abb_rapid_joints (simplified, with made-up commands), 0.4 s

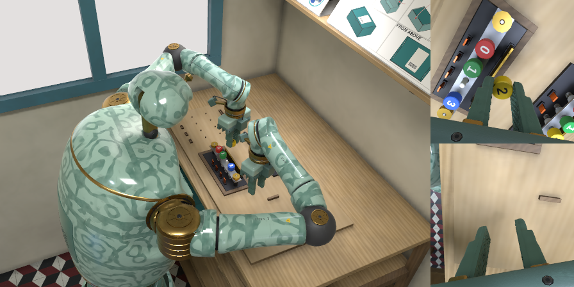R joints 105 26 -77 119 -129 126 117, 420 -70 126, 0 0 -100, 93 36 0, 32. L joints 114 43 -91 119 134 -111 43, 456 162 109, 0 0 -100, 93 36 0, 22. Torso joints 196. Base. Camera -89 -834 1080, 33 68 -65, 91 -41 2
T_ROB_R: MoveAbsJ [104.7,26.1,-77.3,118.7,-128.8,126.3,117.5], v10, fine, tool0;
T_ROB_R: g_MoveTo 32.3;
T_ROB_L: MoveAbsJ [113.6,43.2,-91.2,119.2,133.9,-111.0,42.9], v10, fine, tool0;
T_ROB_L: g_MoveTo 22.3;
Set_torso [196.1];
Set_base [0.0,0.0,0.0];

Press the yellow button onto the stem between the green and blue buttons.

T_ROB_L: MoveAbsJ [109.4,37.4,-85.8,124.4,135.0,-114.4,19.7], v150, fine, tool0;
T_ROB_L: g_MoveTo 0.3;
Set_base [-0.1,0.0,0.0];
